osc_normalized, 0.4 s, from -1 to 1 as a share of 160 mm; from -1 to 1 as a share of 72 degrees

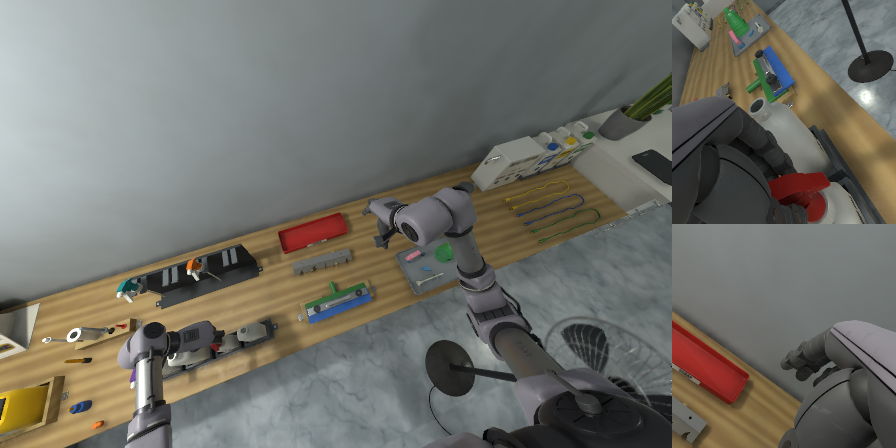R 461 -236 475, 0 0 -100, 100 0 0, 96, tips 15 -12 123, 26 105 124, 5 106 125, -16 106 122, -40 102 103. L 387 368 158, -1 0 -100, -1 100 0, 14, tips 15 -30 124, 22 -60 126, 5 -58 125, -12 -43 56, -28 -40 51. Base. Camera 221 -23 1040, 45 -17 -88, -35 -94 0

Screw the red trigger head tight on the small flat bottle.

[0.000, 0.000, 0.000, 0.000, 0.000, 0.000, -1.00, 0.000, 0.000, 0.000, 0.000, 0.000, 0.000, 0.000, 0.000, 0.000, 0.000, 0.000, 0.000, 0.000, 0.000, 0.000, -0.033, 0.010, 0.218, 0.001, -0.001, 0.108, 0.49, 0.000, 0.043, 0.000, 0.007, -0.056, 0.002, 0.000, -0.063, 0.000, -0.001, 0.007, 0.019, -0.001, 0.007, 0.019, 0.000, 0.000, 0.000]
